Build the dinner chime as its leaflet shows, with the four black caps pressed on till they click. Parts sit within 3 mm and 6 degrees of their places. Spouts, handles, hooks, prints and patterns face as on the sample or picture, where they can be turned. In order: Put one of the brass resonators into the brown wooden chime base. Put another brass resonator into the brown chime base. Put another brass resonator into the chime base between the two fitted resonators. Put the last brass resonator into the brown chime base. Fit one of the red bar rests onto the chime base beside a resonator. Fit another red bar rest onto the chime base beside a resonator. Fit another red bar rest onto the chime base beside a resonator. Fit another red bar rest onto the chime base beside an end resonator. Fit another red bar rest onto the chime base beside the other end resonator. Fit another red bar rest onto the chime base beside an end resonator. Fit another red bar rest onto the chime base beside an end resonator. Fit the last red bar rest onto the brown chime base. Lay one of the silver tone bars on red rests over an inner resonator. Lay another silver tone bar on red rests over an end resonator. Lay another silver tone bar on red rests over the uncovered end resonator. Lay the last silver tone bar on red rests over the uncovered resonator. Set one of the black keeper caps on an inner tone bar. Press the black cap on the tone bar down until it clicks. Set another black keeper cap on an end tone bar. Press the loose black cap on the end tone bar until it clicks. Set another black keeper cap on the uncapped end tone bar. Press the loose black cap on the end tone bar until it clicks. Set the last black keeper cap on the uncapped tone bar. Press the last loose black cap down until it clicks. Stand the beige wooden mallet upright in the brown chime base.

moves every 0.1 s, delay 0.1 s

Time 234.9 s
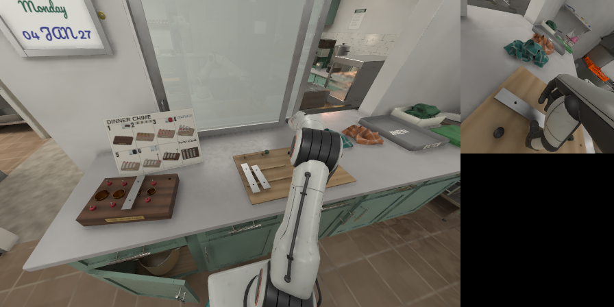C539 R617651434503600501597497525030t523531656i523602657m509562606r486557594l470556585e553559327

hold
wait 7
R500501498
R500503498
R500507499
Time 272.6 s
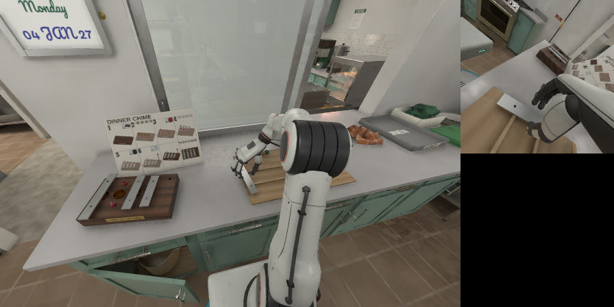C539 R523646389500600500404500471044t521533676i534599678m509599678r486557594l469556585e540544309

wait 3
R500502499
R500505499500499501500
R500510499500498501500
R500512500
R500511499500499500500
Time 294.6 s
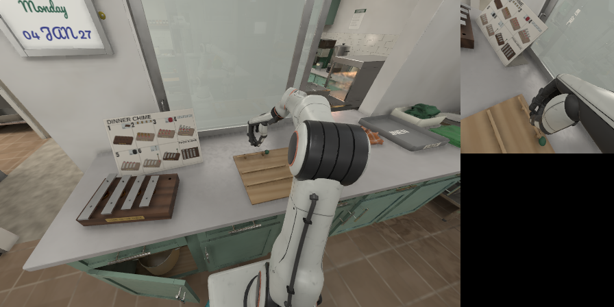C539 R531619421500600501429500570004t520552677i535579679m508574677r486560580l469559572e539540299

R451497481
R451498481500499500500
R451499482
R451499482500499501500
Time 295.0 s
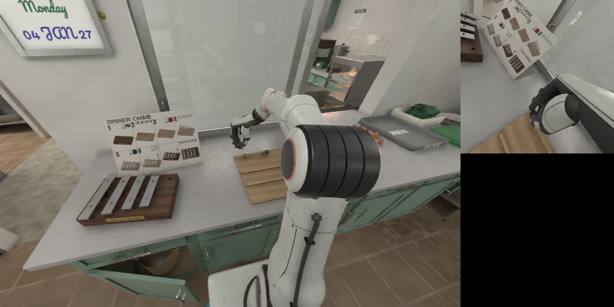C539 R509618413501600501428500570004t520552677i535580679m508574677r486560580l469559572e534537291

R452498482
R452498481500499501500
R452499481
R452499482500499501500
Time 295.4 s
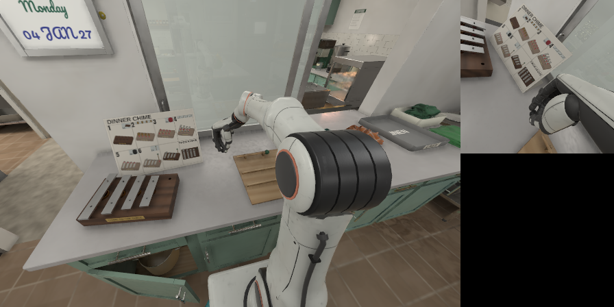C539 R487618405501600501428500569004t521552677i535580679m508574677r486560580l469559572e531536285

R451499481
R451499481
R451500481500499501500
R452500482t504512496m500498498
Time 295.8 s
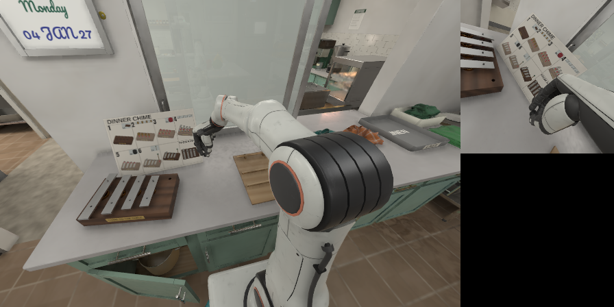C539 R465618397501600500427500568004t521552677i535580679m508574677r486560580l469559572e528536283

R451501482
R451502482500499501500i496488496
R452503482
R454504482
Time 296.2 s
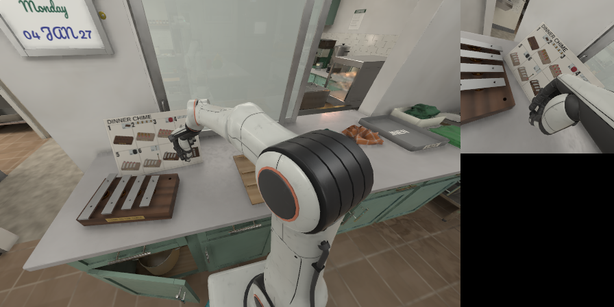C539 R443619389501600500426501568004t522551676i534580679m508574676r486560580l469559572e523536285

R453505482
R452506482500499501500m501499500
R452506482
R454507482501499501500
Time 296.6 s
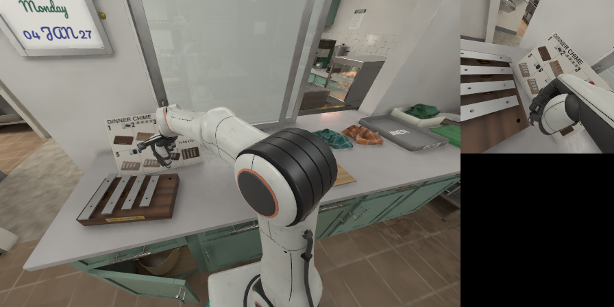C539 R422622381501600500426501567005t523551677i534580679m509575677r486560580l469559572e516538288

R454508482
R454510482
R459511485t501513496
R467512488
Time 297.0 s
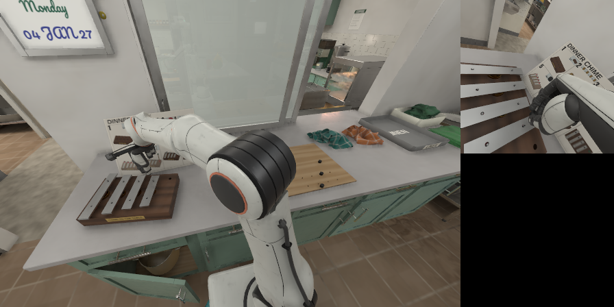C539 R401626374501600501425500566006t523551677i534580679m509576678r486560580l469559572e506542292

R478511491i497487495
R491509495
R500505499500500501500
hold
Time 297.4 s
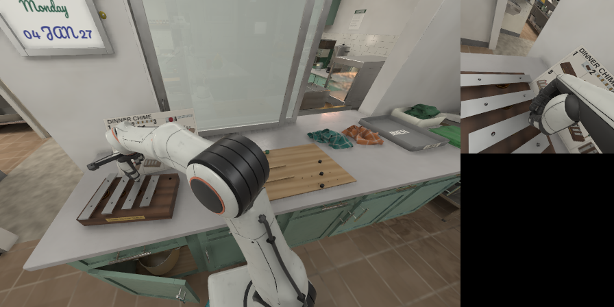C539 R392631371501600501425500566006t522550677i534579679m509577678r486560580l469559572e502544293

hold
hold
hold
hold
hold
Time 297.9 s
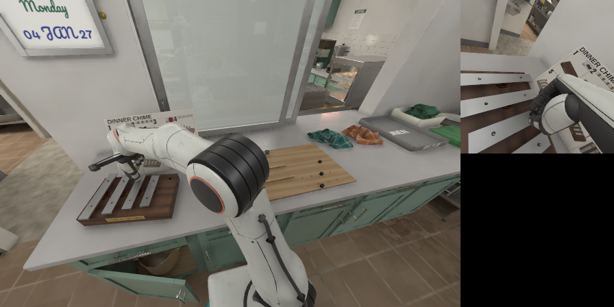C539 R393632371500600501425500566006t522550677i534579678m509577678r486560580l469559572e502544293

R501499499
R501499499501500499500
R502499499502500498500
R502499498502500498500
R501500498502500498500
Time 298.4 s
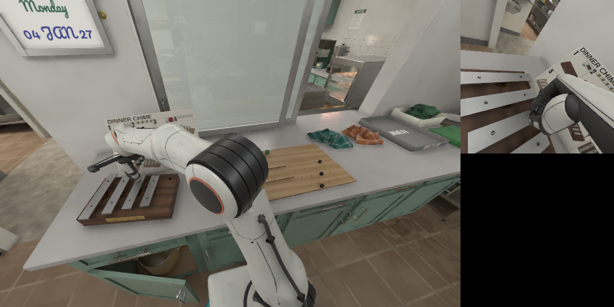C539 R393632371502600503425500567006t522550677i533579678m509577678r486560580l469559572e501544292

hold
hold
R502500501
R502501501
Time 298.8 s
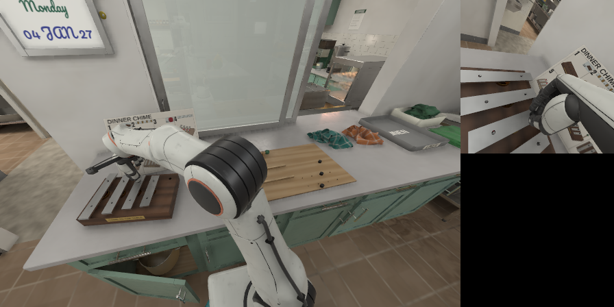C539 R393632371504600504425500566006t522550677i533579678m509577678r486560580l469559572e501544292

R501502501
R501501500
R501502499t501513497i498489496m499495498
R501498499
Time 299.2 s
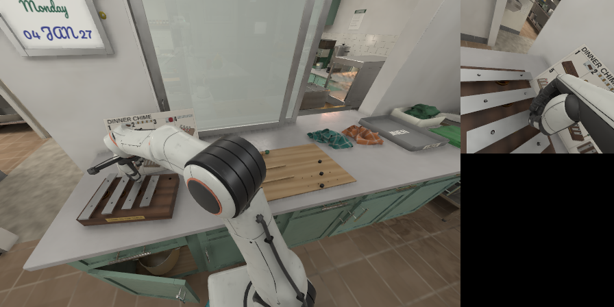C539 R393633371504600504425500566007t521549677i533578678m509577678r486560580l469559572e501544293

hold
Rt502515495m500496498
hold
hold
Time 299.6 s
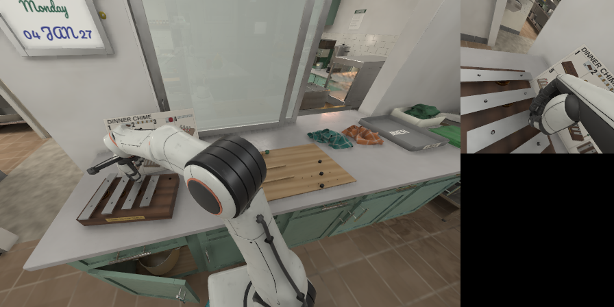C539 R393633371504600504425500566007t521549677i534578678m509577678r486560580l469559572e501544293

hold
hold
R501498498
hold
hold
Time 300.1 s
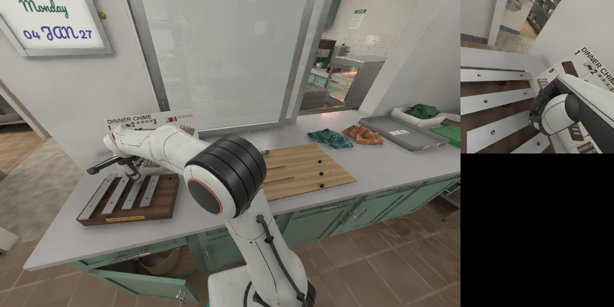C539 R393633371504600504425500566007t521549677i534578678m509577678r486560580l469559572e501544292

R502500501
R501501502
R501502501
R501502499
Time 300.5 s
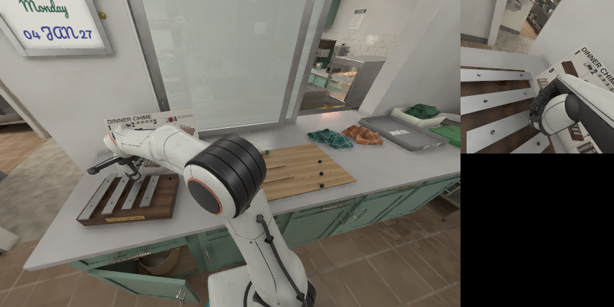C539 R393633371504600504425500566007t521549677i534577678m509577678r486560580l469559572e500544293

R501504499
R501504499
R501502499
R501498499
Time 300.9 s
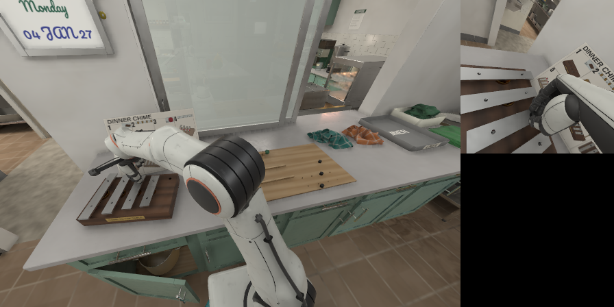C539 R393635371504600504425500566007t520549677i534577678m509577678r486560580l469559572e500545293

hold
hold
hold
Rt504515496i498491496
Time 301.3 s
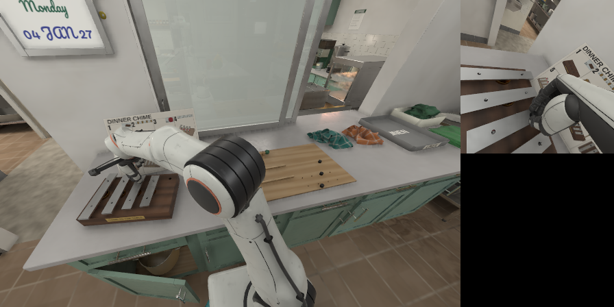C539 R393634371504600504425500566007t520549677i534577678m509577678r486560580l469559572e500544293

hold
R501499499t503512497i498493497m500497499
Rt501505499i499497499m500499499
Rt499500500i500500501m500501500
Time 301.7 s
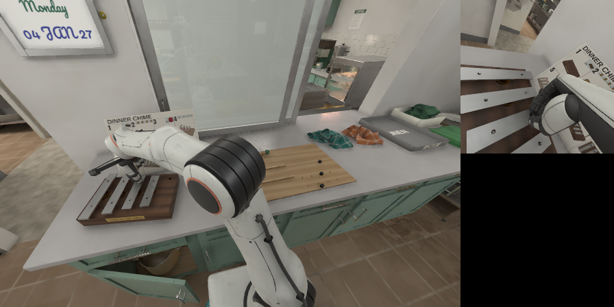C539 R393634371504600504425500566008t521548677i534578678m509577678r486560580l469559572e500544293

Rt500499500i500501500
Rt500498500i500502500m500502500
Rt500498499i500502499m500503500
Rt500496499i500506500m500507500r500499501l500499501
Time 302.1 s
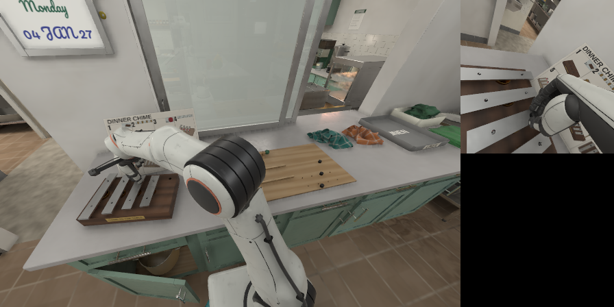C539 R393634371504600504425500566013t520545677i534580678m509579678r486560580l469559572e500544293

R501498500t501495499i500509500m500511500r500500505l501498505
R501498500t501497500m500508500r500498505l500498504
Rt501501500i500504500r500498510l501498508
hold
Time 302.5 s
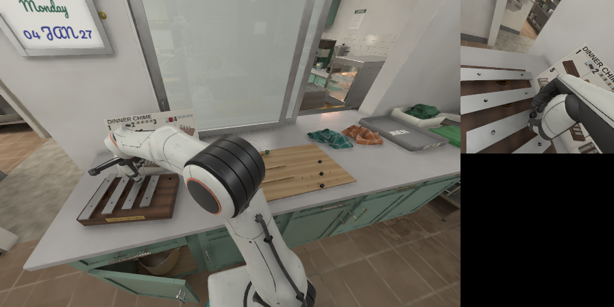C539 R393634371504600504425500566025t521542676i534588678m509589678r486558586l469557578e500545293

R501498499r500499506l500500504
R501496499t500501500r500500503l500500502
R501493498r500500503l501500502
R502490497l501500502
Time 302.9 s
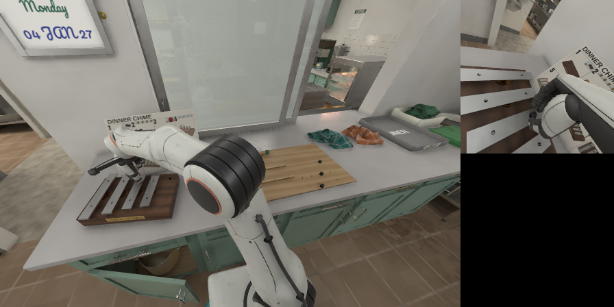C539 R393633371504600504425500566023t521544676i534588678m509589678r486557593l469556583e501544292

R502492497l501500502
hold
Rl500499501
hold
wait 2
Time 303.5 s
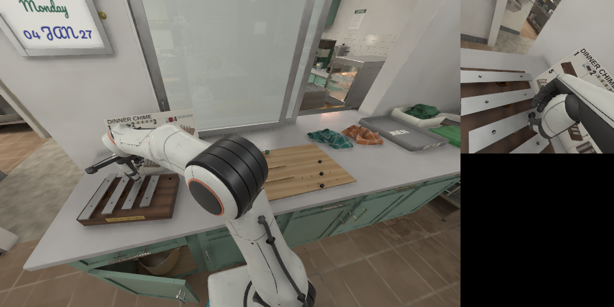C539 R393631370504600504425500566023t521544676i534588678m509589678r486557594l470555585e501544292

hold
R503499500
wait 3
Rt500503500i500496500m500497500
Rt500504500i500495500m500496500
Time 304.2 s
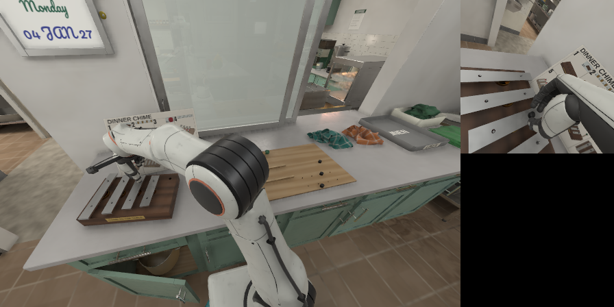C539 R393631371504600504425500566023t521544676i534588678m509589678r486557594l470555585e501544292

Rt500504500i500495500m500496500
Rt500504500i500495500m500495500
Rt500503500i500495500m500496500
Rt500503500i500494500m500495500
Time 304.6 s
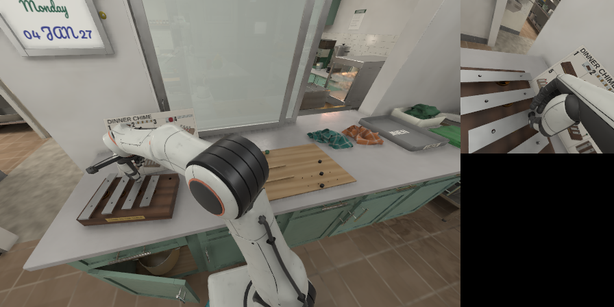C539 R393631371504600504425500566012t522549676i534582678m509583678r486557594l470555585e501544292

Rt500504500i500494500m500495500
Ri500494500m500495500
Rt500504500m500495500
Rt500504500m500495500
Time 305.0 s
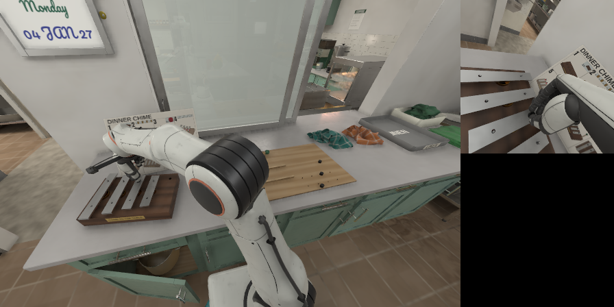C539 R393631371504600504425500566002t522553676i534575678m509577678r486557594l470555585e501544292

R502500499t500504500
R502504498t499504500
R502508498t500501500i500499500
R502513497t500507497i499494498m500497498r500500498l501501498
